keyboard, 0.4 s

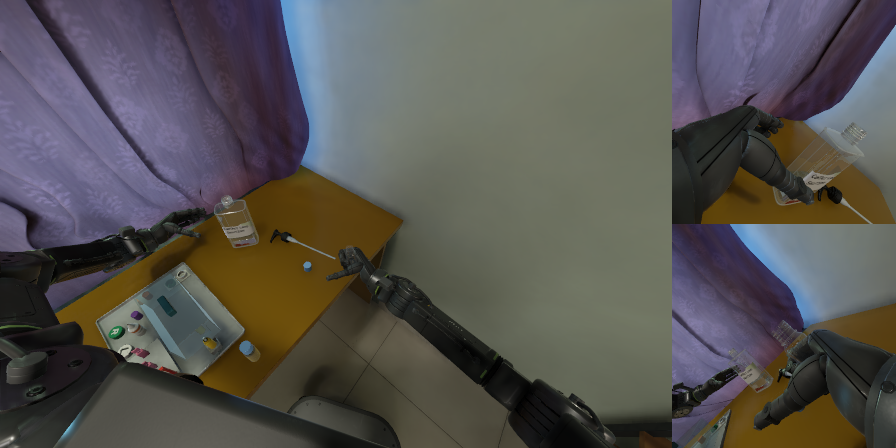R -12 529 341, -99 8 6, 5 -10 99, 29, tips 13 -12 103, 17 31 56, 5 30 55, -9 27 50, -20 33 46. L -399 524 465, 94 26 23, 24 0 -97, 81, tips 13 11 103, 17 -89 104, 3 -89 106, -11 -90 102, -24 -88 86. Base. Head 14 49. Camera 1399, 0 75 66, 100 0 0

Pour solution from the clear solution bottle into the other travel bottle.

R> z5 L> d47 f12 w13 q1 x6 thumb 0 -7 1 index 0 5 1 middle 0 5 -1 ring 0 6 0 little -1 4 2
